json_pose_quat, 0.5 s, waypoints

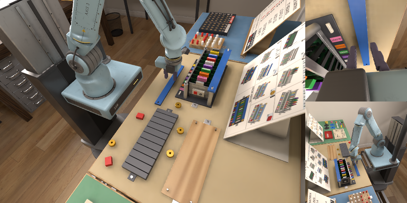R 399 142 47, 0 0 -100, -100 1 0, 31. Base. Camera 632 -383 567, -37 53 -76, 88 46 -11
{"arm": {"position": [0.399, 0.142, 0.047], "rotation": [0.000, 0.704, -0.710, 0.001], "gripper": 0.031}, "base": [0.000, 0.000, 0.000]}

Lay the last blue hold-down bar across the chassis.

{"arm": {"position": [0.399, 0.142, 0.044]}}
